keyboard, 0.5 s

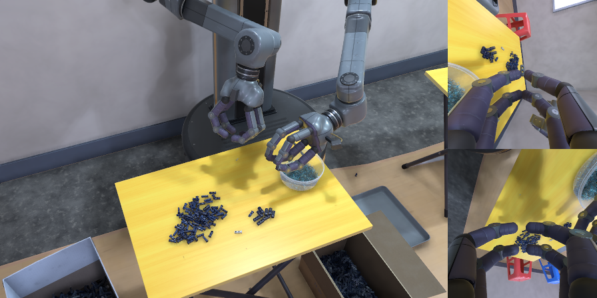R 24 826 855, -19 92 -34, 84 -2 -54, 12, tips 22 -16 156, 22 15 156, -22 15 156, -22 -16 156. L 136 826 777, -81 25 -52, -32 -95 3, 2, tips 22 10 175, 22 -11 176, -22 -6 174, -22 6 174. Camera 1441, 0 71 70, 100 0 0

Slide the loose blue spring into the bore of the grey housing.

R> d3 f78 w9 k1 e3 j2 x1 L> d1 x2 thumb 0 13 8 index 0 -16 12 middle 0 -17 12 ring 0 16 12
